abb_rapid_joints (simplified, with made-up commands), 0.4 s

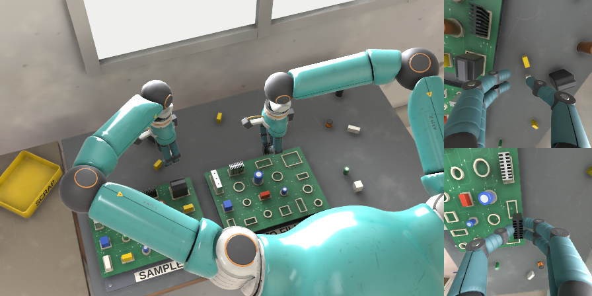R joints 139 37 -93 97 110 -76 82, 454 51 99, 4 1 -100, 100 7 4, 11, tips 0 -14 145, 12 14 146, -12 14 146. L joints 125 90 -96 107 -76 81 60, 495 326 77, 0 0 -100, 94 33 -1, 25, tips 0 22 146, 12 -20 147, -12 -21 147. Torso joints 363. Base. Camera -328 350 1289, 55 -12 -83, -20 -98 1
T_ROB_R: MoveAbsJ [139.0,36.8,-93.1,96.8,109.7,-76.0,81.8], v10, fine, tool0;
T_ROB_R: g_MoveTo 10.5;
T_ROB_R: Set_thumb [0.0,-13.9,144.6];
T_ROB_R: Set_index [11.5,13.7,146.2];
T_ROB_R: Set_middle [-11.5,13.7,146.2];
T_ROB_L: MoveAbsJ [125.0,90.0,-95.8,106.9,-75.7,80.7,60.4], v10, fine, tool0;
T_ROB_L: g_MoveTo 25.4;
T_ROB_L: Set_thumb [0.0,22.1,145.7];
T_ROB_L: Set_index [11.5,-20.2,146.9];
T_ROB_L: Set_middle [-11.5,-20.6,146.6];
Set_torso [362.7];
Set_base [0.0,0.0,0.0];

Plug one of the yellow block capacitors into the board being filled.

T_ROB_R: MoveAbsJ [138.0,33.8,-93.3,96.7,108.2,-74.9,82.2], v80, fine, tool0;
T_ROB_R: g_MoveTo 0.0;
T_ROB_R: Set_thumb [0.0,11.2,131.6];
T_ROB_R: Set_index [11.5,-7.3,136.2];
T_ROB_R: Set_middle [-11.5,-8.2,136.2];
T_ROB_L: MoveAbsJ [122.5,90.3,-96.6,104.1,-76.7,78.9,73.8], v80, fine, tool0;
T_ROB_L: g_MoveTo 25.3;
T_ROB_L: Set_thumb [0.0,22.4,146.0];
T_ROB_L: Set_index [11.5,-20.1,146.8];
T_ROB_L: Set_middle [-11.5,-20.7,146.5];
